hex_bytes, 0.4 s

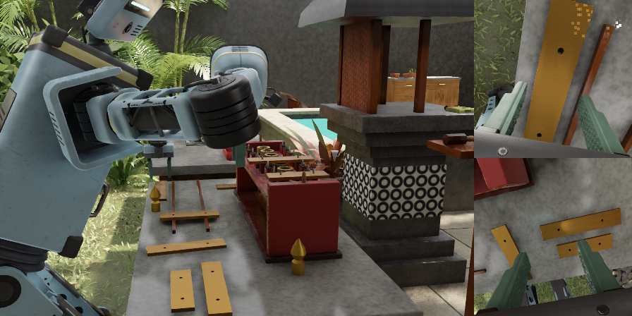R 1 225 1018, 0 100 0, 14 0 -99, 54. L -302 447 1732, 1 100 0, 99 -1 14, 58. Base. Camera 506, 0 22 98, 100 1 0

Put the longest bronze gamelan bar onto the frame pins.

8008008008008008008306C97FE9AF800800800797800800800
